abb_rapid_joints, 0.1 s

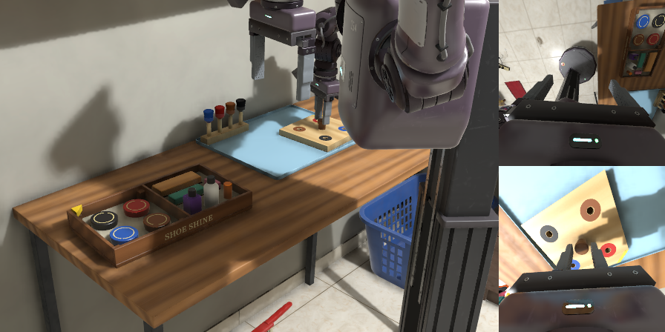R joints 80 134 -113 102 -58 1 35, 67 -607 57, 0 0 -100, 37 -93 0, 34. L joints 162 43 -106 136 -75 60 -145, 271 130 418, 0 0 -100, 52 -85 0, 110. Torso joints 762. Base. Camera 366 1067 734, -5 -89 -44, -100 5 1
T_ROB_R: MoveAbsJ [79.6,134.4,-113.3,102.2,-58.3,0.9,35.0], vmax, fine, tool0;
T_ROB_R: g_MoveTo 33.9;
T_ROB_L: MoveAbsJ [162.0,42.9,-106.4,135.6,-75.3,60.3,-145.4], vmax, fine, tool0;
T_ROB_L: g_MoveTo 110.0;
Set_torso [762.0];
Set_base [0.0,0.0,0.0];

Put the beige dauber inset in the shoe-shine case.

T_ROB_R: MoveAbsJ [80.5,133.2,-116.1,101.1,-56.2,0.3,34.8], vmax, fine, tool0;
